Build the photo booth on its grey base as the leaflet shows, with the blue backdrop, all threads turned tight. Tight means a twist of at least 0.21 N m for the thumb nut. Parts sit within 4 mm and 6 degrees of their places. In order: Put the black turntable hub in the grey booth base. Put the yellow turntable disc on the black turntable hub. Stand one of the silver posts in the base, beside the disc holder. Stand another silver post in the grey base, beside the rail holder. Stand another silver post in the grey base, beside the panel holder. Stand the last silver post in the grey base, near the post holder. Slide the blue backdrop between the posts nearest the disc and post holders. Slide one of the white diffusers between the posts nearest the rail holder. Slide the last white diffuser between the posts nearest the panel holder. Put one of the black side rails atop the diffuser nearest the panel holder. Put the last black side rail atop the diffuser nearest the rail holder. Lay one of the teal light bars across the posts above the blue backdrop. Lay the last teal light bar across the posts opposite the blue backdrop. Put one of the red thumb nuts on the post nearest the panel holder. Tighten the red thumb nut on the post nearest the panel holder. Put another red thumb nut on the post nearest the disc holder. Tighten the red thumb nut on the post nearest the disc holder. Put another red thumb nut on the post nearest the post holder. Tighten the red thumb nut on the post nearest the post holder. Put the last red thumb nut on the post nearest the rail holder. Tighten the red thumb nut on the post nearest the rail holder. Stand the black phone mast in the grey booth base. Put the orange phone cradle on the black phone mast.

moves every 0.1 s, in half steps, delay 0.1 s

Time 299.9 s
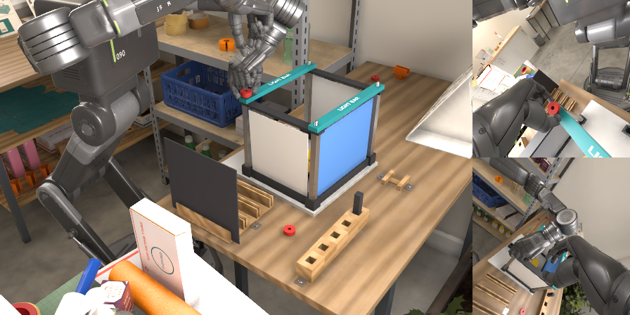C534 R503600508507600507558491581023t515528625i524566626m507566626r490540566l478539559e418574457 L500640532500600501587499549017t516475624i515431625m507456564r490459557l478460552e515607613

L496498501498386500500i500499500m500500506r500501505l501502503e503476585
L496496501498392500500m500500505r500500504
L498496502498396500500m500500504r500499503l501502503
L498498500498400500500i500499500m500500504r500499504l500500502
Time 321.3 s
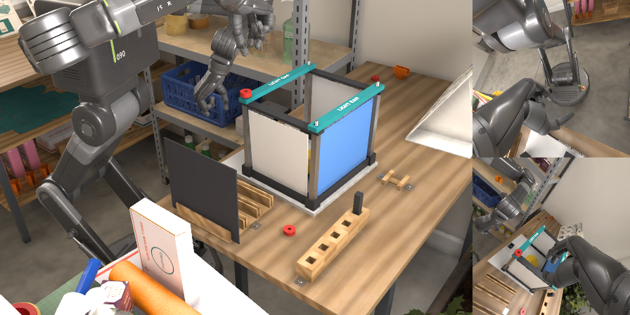C534 R503601508507600507558491581023t515528625i524566626m507566626r490540566l478539559e418574457 L476681583529595508596471505027t515483624i515424626m507456574r490460566l479461559e511621647

L478598560503498496500
L480600556501494496500
L483600548500490498500e471530538
L488600545500486498500
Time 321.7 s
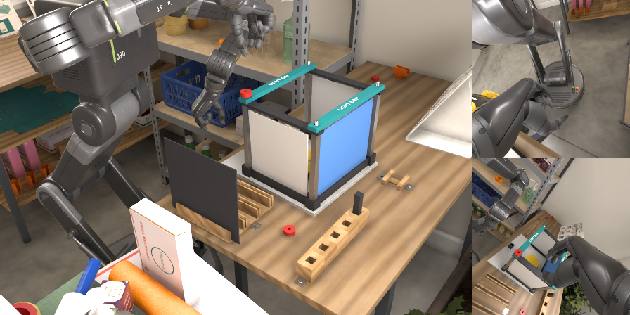C534 R503601508507600507558491581023t515528625i524566626m507566626r490540566l478539559e418574457 L472700595531595510595469507027t515483624i515424626m507456574r490460566l479461559e505629657

L491606541500482500500
L491606539498478500500
L493608535498476500500
L494608533498472498500
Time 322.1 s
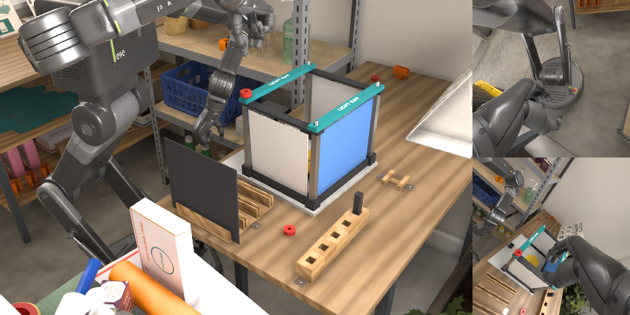C534 R503601508507600507558491581023t515528625i524566626m507566626r490540566l478539559e418574457 L470721603529595514593468519027t515483624i515424626m507456574r490460566l479461559e499635663

L496608532499470496500
L494608529499468496500
L494608527499468496500
L492610527499466494500
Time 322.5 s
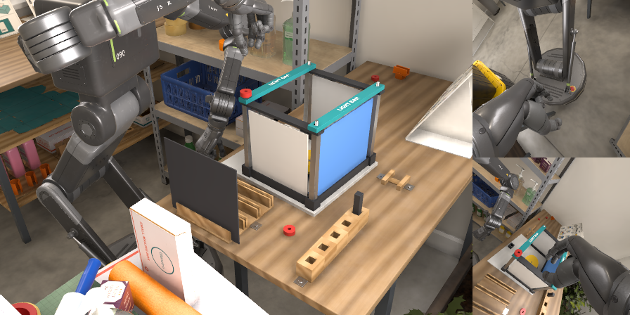C534 R503600509507600507558491581023t515528625i524566626m507566626r490540566l478539559e418574457 L470743609528594520586466538027t515483624i515424626m507456574r490460566l479461559e493643665

L492610529499464490500
L490610531500464488500
L486608532502464486500
L481606536504466482500
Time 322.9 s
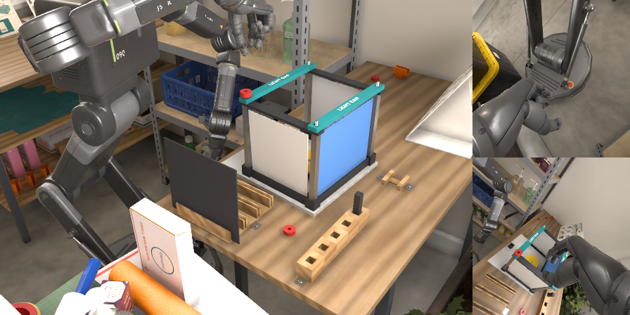C534 R503600509507600507558491581023t515528625i524566626m507566626r490540566l478539559e418574457 L468766615528592527573461557027t515483624i515424626m507456574r490460566l479461559e486653664

R498498500 L479604538505468480500
L474602541507470477500
L470598544509472475500
L463596552514474474500
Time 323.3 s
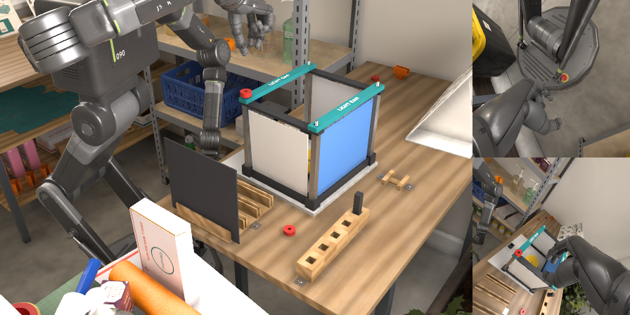C534 R502600509507600507558491581023t515528625i524566626m507566626r490540566l478539559e418574457 L464786624532587538553450569027t515483624i515424626m507456574r490460566l479461559e473665662

L460592555516478472500
L459584553518482472500
L461570549516488474500
L468552540513492480500
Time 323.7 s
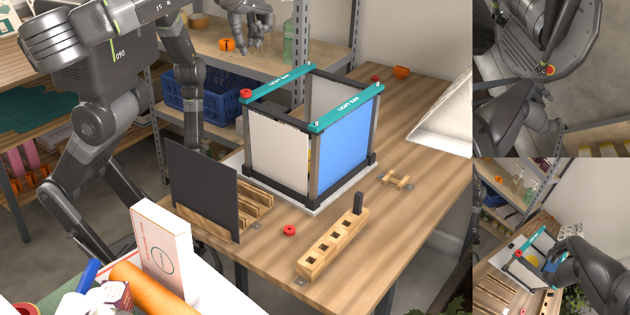C534 R502600509507600506558491581023t515528625i524566626m507566626r490540566l478539559e418574457 L457804635540575552532435569027t515483624i515424626m507456574r490460566l479461559e452678654

L476534529510494485500
L486520514507496491500
hold
hold
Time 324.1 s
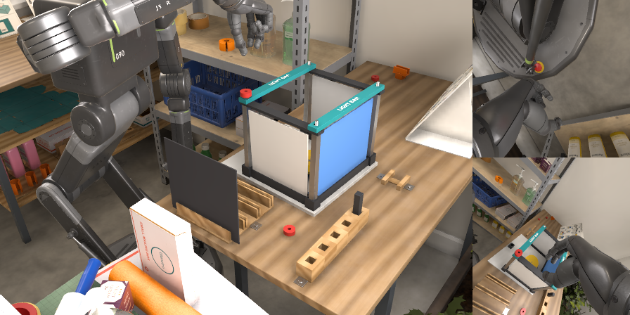C534 R502600508507600507558491581023t515528625i524566626m507566626r490540566l478539559e418574457 L452810640545568558524428565027t515483624i515424626m507456574r490460566l479461559e439683642

hold
L502498500
hold
hold
